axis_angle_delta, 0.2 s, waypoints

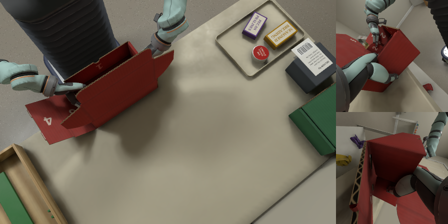R 487 -124 46, 83 -1 -55, 1 100 0, 0, tips 9 34 103, 14 44 105, 5 38 52. L 469 107 18, 8 -10 -99, 1 100 -9, 7, tips 12 -36 104, 17 -55 104, 4 -55 104. Base. Camera 863 -96 966, -23 17 -96, 59 81 1

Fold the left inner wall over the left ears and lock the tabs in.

right position: 0.1 0.0 -0.1; rotation: -0.59 0.63 0.50 0.3; thumb: 0.2 2.2 -1.1; index: 0.4 -2.3 -1.2; middle: 0.0 0.0 0.0
left position: -0.1 0.0 -1.9; rotation: 1.00 -0.09 0.01 2.4; gripper: 0.0; thumb: 0.1 -0.7 -0.2; index: 0.0 0.1 0.0; middle: 0.0 0.0 0.0
base: 0.0 0.0 0.0
